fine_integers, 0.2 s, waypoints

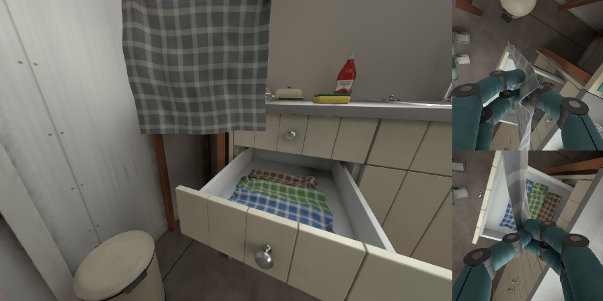R 517 -64 1115, 17 0 -99, 99 -1 17, 0, tips 0 -4 146, 12 4 148, -12 2 146. L 517 162 1115, 17 0 -98, 98 -2 17, 0, tips 0 0 144, 12 -11 145, -12 -4 146. Base. Head 0 20. Camera 187 0 938, 94 0 -34, 0 -100 0
51708,-6379,111479,21443,21198,1779,0,0,-381,14567,1152,433,14813,-1151,205,14556,51734,16208,111520,21516,21141,1918,0,0,-23,14443,1151,-1088,14461,-1152,-422,14613,0,0,0,9,3521

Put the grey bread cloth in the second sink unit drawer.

51700,-6361,111485,21443,21182,1753,0,0,2912,12110,1151,-2624,12898,-1151,-2204,13030,51723,16246,111523,21508,21117,1921,9,0,-2918,12258,1151,925,13410,-1152,2018,13159,1471,1241,-1130,10,3523
